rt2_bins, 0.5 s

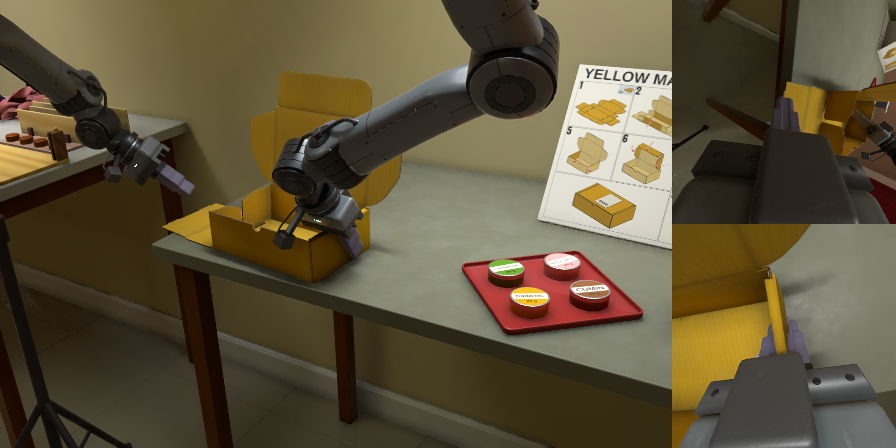R 360 -37 25, 52 -8 -85, -17 -99 0, 14. L 436 381 43, 37 -64 -67, -13 -75 65, 0. Base. Camera -557 -537 532, 79 45 -41, 48 -88 -5

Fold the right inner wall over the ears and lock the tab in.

0 127 128 140 129 129 127 185 128 128 128 128 128 128 255 128 128 128
